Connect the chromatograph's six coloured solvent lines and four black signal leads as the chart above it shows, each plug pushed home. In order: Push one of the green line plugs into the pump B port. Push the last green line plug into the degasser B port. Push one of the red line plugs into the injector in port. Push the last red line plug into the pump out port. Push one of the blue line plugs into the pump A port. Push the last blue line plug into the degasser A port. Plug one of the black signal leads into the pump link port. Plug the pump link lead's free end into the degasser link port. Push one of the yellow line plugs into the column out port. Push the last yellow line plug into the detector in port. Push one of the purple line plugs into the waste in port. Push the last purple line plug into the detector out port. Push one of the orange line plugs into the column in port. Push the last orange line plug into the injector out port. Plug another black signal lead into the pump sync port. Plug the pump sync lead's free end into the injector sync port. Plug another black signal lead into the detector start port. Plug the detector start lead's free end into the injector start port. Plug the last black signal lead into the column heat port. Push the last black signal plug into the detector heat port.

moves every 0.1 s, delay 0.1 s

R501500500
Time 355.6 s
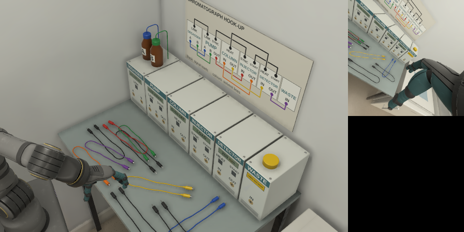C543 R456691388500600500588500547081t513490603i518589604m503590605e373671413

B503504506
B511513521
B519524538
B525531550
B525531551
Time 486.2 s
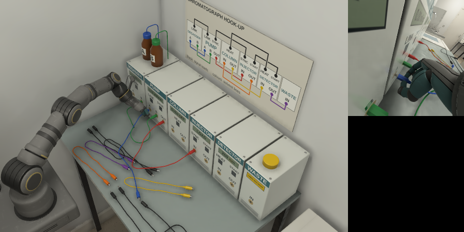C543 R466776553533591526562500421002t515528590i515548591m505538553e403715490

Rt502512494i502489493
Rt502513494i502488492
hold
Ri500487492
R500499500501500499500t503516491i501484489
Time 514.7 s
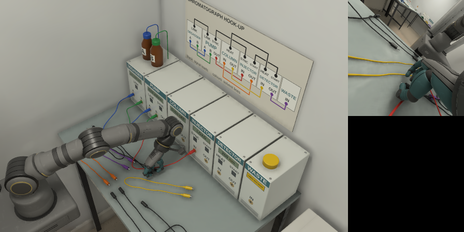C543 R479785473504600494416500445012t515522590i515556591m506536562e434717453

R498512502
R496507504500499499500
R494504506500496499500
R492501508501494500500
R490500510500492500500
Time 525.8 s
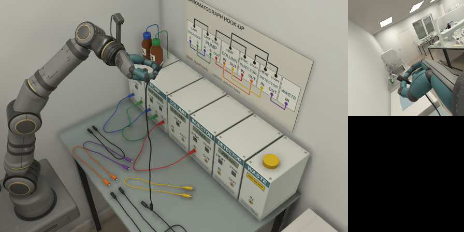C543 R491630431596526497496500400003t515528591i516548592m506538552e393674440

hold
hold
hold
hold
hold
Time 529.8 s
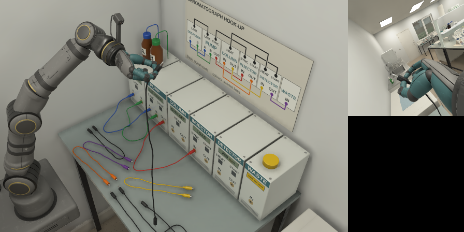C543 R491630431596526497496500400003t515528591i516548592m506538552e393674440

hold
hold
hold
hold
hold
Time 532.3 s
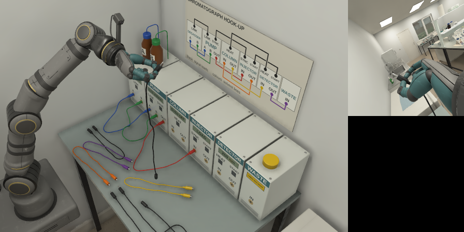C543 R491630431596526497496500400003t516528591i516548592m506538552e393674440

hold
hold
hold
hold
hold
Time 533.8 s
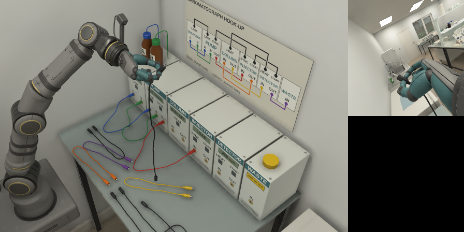C543 R496632431596528497496501400003t516528591i516548592m506538552e399676441

R530554499501500518500
R527560502500500519500
R524553508500500516500
R520542515500499511500
R512527523
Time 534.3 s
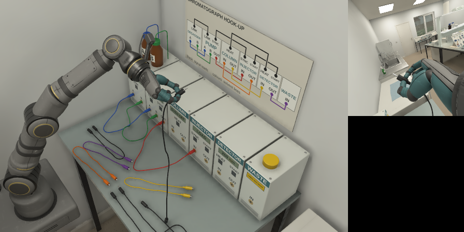C543 R506652433588548497496500400003t516528591i516548592m506538552e405679441

R504517530501497504500
R495512537501493504500
R490513542501488505500
R485515548502484505500
R482517553502481506500i501492496
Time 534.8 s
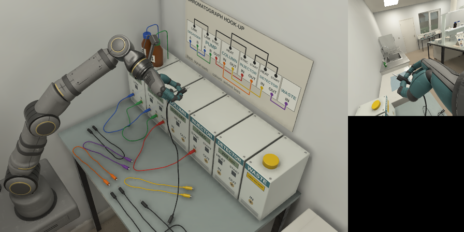C543 R505659447585553506506501400003t516528591i516548592m506538552e401678443

R479519560503480507500t501509496i501491495
R477521563503481508500t501510495i501490494
R479521557503483507500t501512494i502489493
R482520548503487506500t501513493i502488492
R485518540502489506500t501514493i503487492
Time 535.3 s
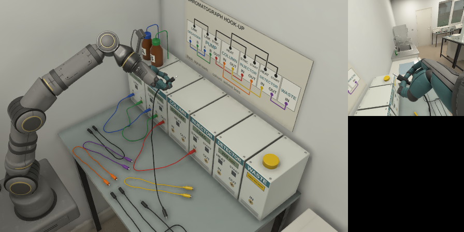C543 R496667469576559527529506405003t515528590i515547592m506538552e393674443

R487517537502491505500t501512494i502489493
R488518535501491506500t501508496i501492495
R489519534501492506500t501506497i501494496
R489520533500492506500
R489522534500492506500
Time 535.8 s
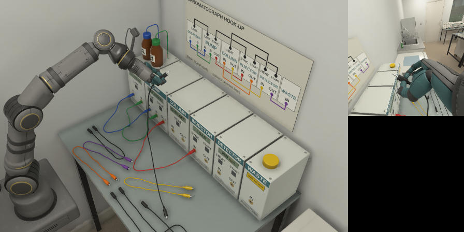C543 R491674483568564536539509409003t515527590i516547591m506538552e391674444

R487530540500491508500
R484539546499490510500
R482547551498489512500
R481551552497489513500
R480554550496490513500
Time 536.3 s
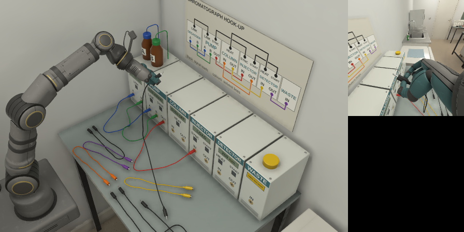C543 R484689501555572542549513414003t515527590i516547591m506538552e393675447

R479556548496492513500
R478558546495493512500
R477559546494494511500
R477560544493494510500
R478561543492495509500
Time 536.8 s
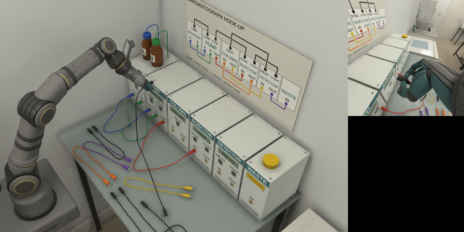C543 R475711518539582541555515418003t515527590i516547591m506538552e399679454

R478562541492495508500
R477564539491496507500
R476565536491496506500
R476566533490497505500
R478567531489497503500
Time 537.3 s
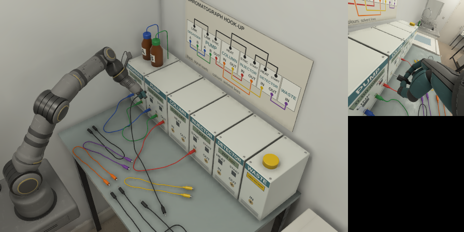C543 R465736533529590532558510419003t515527590i516547591m506538552e405687465

R481567529489498502500
R491560528492498499500
R502549526495499496500
R511534523499500495500
R516521519501501494500
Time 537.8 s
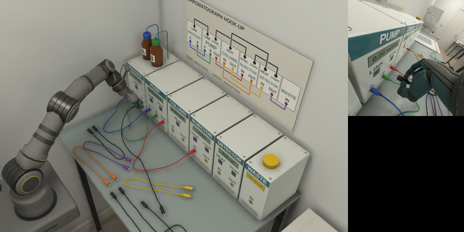C543 R462758544530593523560501420003t515527590i516547591m506538552e408700478

R515511514502501495500t501509496i501493496
R512505509t501510496i501491496
R508501505t501509496i501492496
R505500502501500499500t501507497i500494497
hold
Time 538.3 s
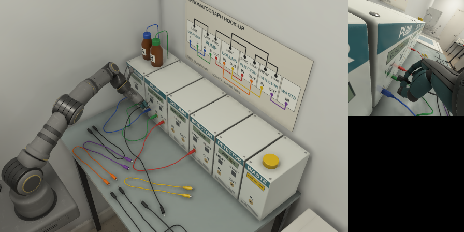C543 R466761548534591525559500419003t515528590i516547592m506538552e408707483

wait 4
R500499499
hold
hold
R500497500500499501500
R500496500500498501500
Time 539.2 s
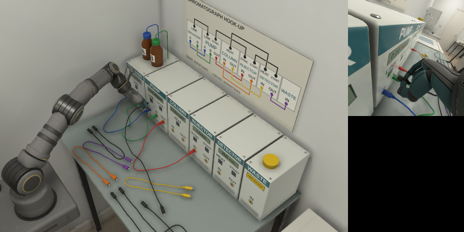C543 R467761548534591525559500419003t515527591i515547592m506538552e408706483

R500495501500497501500
R501497501
R502498501
R503499501
R504500501
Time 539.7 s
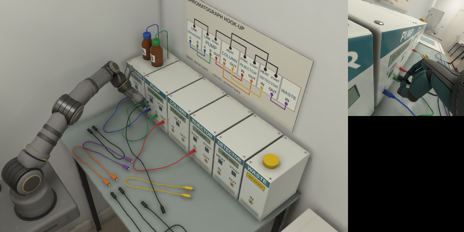C543 R467759548533591526561501421003t515527591i515547592m506538552e408706482

R504500501
R504499502
R503499502
hold
hold
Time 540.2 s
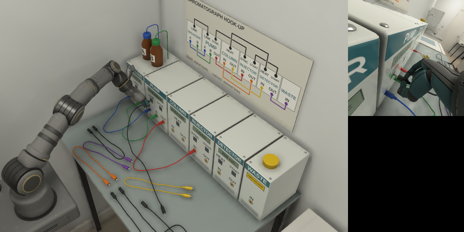C543 R468759549533591526561500421003t515527591i515547592m506538552e408708483

hold
hold
R501500499502500497500t501509496i502491496m500500501
R500500499505500493500t500510495i502491495
R500500500506500492500
R500500500505500493500t501511495i501489494
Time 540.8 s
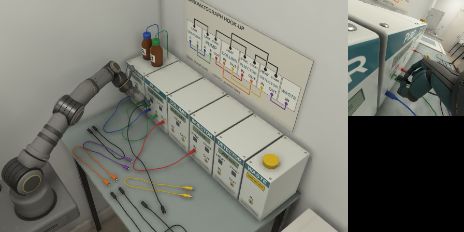C543 R468760549536589528561500421003t515528590i517548592m506538553e408706482

R501500501503500495500t501511495
Rt501513493i501488492
R503499502t501512494i502488493m500500499
R504499503t501511495i502489494
R505499504t502513494i502487492
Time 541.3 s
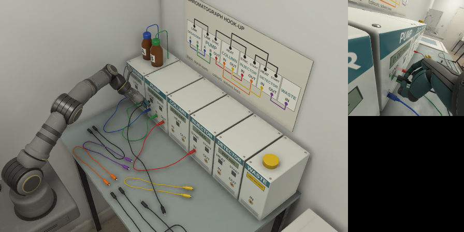C543 R469760550541586531561500421003t514528590i516548592m506538553e408705482

R505499504t502515492i503486490
R506500505t503516491i504484489
R506500505t503518489i504483487
R506500505t503520488i504481486
R507500506
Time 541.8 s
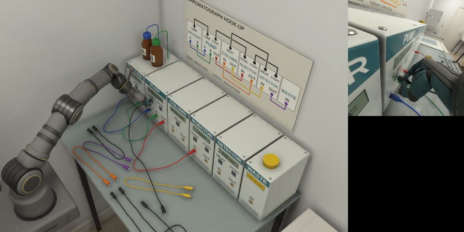C543 R470759551541586531561500421002t514528590i515548592m506538552e408707483

R508500506
R508500507
hold
hold
R502501501
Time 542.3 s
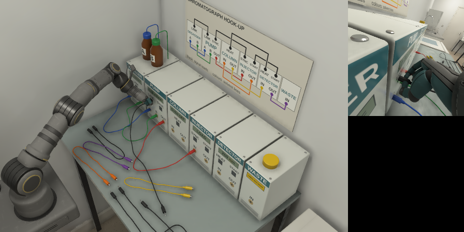C543 R471759552541586531561500421002t512529590i515548592m506538552e408710485

R501501499
R499501498
R498501497
hold
hold
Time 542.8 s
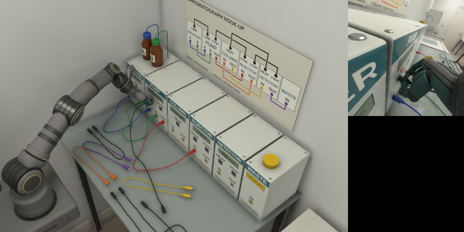C543 R471759552541586531561500421002t513529590i516548592m506538552e408708483

hold
hold
R500500498499500502500t503515492i503484489
R500500498499500503500t501505498i501494497
R500499498498500504500t500499500i500501500
R500499499497500504500t500499500
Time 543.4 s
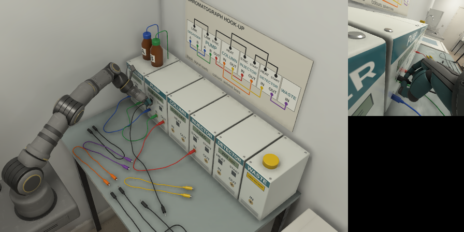C543 R470759552539587530561500421003t514528591i516548593m506538552e408708484

R499498498t500498500i500502500
R498497498498500503500t500498500i500502500
R496494496498500503500t499495499i499507499m500499502
R494491494t500494501i499508499m500499505
R495492495t500497500i499505499m500498506
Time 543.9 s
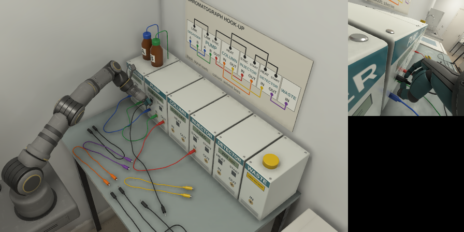C543 R469758551535589527561500421011t514523590i515555592m506537554e408708484

R497494496499500501500m500499506
Rt501501500m500500505
Rm500500504
hold
hold
R496498496t500501499i500498499
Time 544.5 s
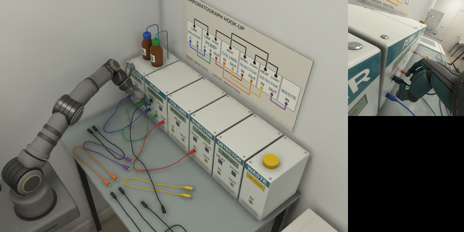C543 R468757550535590527561500421012t515522591i515557592m506536562e408707483

R491497491499500500500t500505498i500495498m500500499
R485494481497500500500t500502499i500498499m499500500
R481493470494501500500t500506498i501495498m500500499
R480492454492504500500t500499501i500502501m500500501
R483492441490509500500t500498501
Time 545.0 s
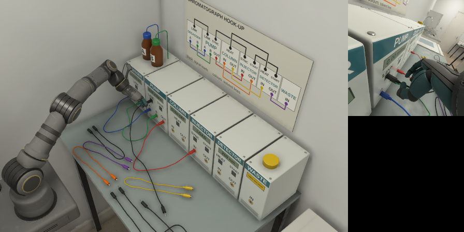C543 R464756544535591523561497421006t515526589i515552590m505536561e407699477

R490493431491516500500i499503502
R497494426492522500500
R505496425494527500500
R511498425496530500500
R516500425499533499500
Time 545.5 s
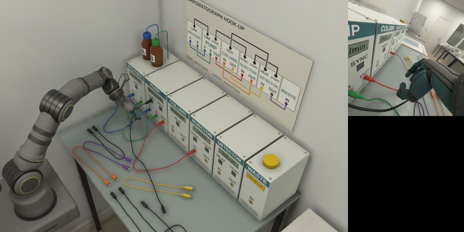C543 R462753518539592506541489410010t515524590i514555592m506536562e406689467

R520501426501535499500
R522502426502537499500
R523503427503538498500
R524505428504539498500
R524507429504539497500
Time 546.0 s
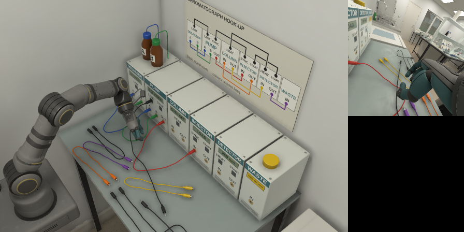C543 R470754489539591490496490401010t515524590i514555592m506536562e409687460

R524510429504539497500
R524514430503539497500
R523520432503540497500
R523527435502540497500
R521538442501539498500
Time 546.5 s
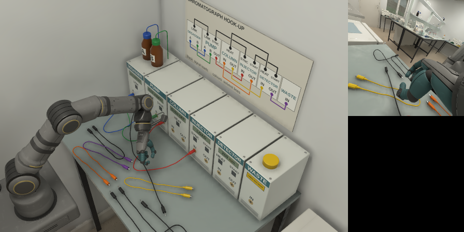C543 R479759463533591475446496416010t515524590i514555592m506536562e419692454

R518547449500538499500
R514550460499536498500
R511548470498533497500
R508540479497528496500
R505533485497523496500
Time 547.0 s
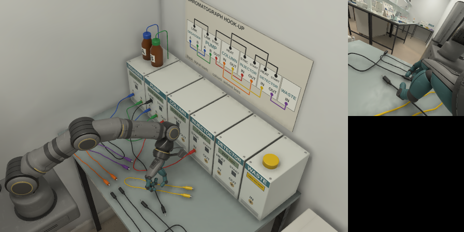C543 R486776445520590461413498451010t515524590i514555592m506536562e432709451

R503524491498516497500
R501516495
R501509498499505499500
hold
hold
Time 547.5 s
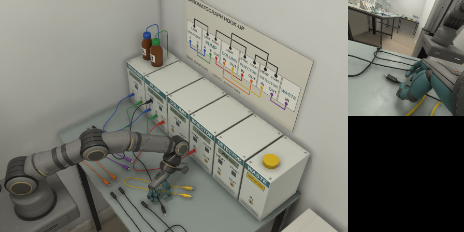C543 R486784442515588456405500467010t515524590i514555592m506536562e435716450

hold
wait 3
R501502496
R502504493500499500500
R504507489
R505508487
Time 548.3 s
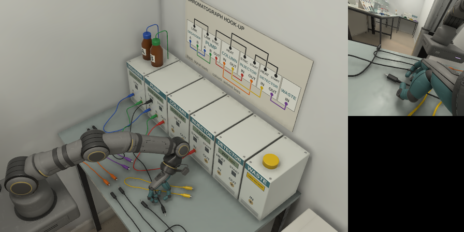C543 R487785441515588456405500468010t515524590i514555592m506536562e435717449

R505509486500499500500
R504510487
R503509490
R502507493
hold
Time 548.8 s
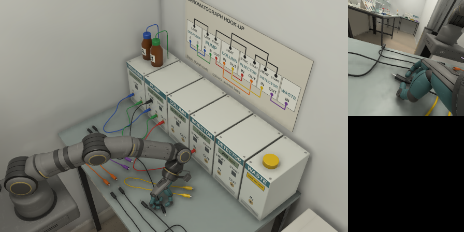C543 R489789436516588456406500467010t515524590i514555592m506536562e436719448

hold
hold
hold
hold
Rt500503500i500497500
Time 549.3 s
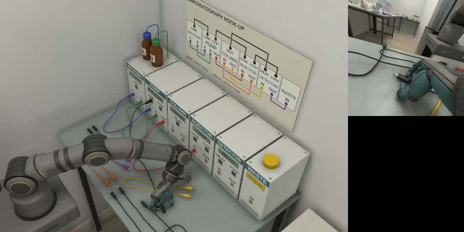C543 R489789436516588456406500467010t515524590i514555591m506536562e436719448

Rt500505500i501495500
hold
Ri501495500
Rt499498500i500497500
Rt500499499i500498499
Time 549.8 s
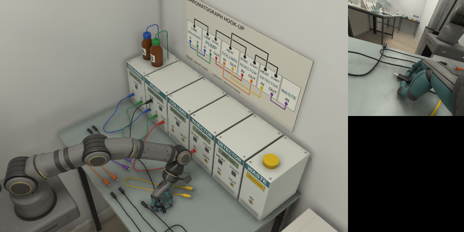C543 R489789436516588456406500467004t515527590i515550592m506536562e436719448

Rt500502498i500496497m500500498
Rt501506497i501495497m500500497
Rt500504498i500497498
R500496500t500503500i500498500m500500497
R500492500t500502500m500500497
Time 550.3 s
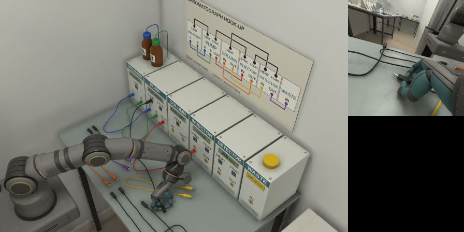C543 R489790436516588456406500467003t515527589i515549591m506536559e436720448

R500486500
R500482500t500503499m500500498
R500478500m500501498
R500478500
R500483500
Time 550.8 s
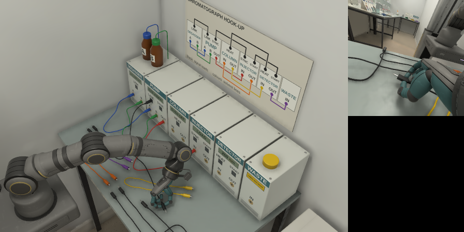C543 R489783436516588456406500466004t515527590i515549591m506537556e435716447

R500490500
hold
hold
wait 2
R499497504501498500500t501505498i501495498
R497495510502496501500t501506498i501494497m500500499
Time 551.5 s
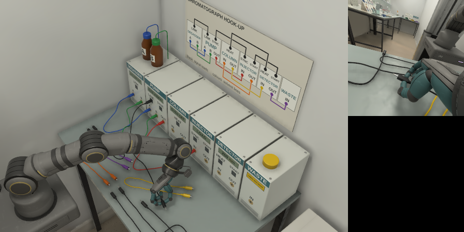C543 R489781436516588456406500467004t515527590i515549591m506537555e435715447

R493492520504491502500m500500498
R489490530505486504500t501506498
R484486542506479505500
R480484551506474505500t501507497i501493497
R476483557507472505500t501508496i501492496
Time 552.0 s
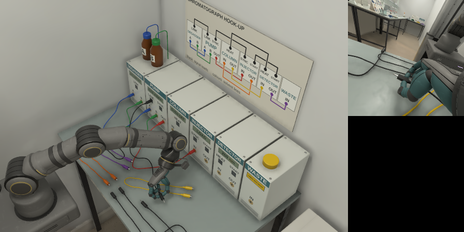C543 R485777446519591463412499452003t515528590i515548591m506537553e430707450

R474483560506471505500t501510496i502491496
R473484562507472504500t501511495i502490495m500501499
R473485562506472503500t501512495i502489494
R473486561507473502500t502513493i502487492
R473486561507473502500
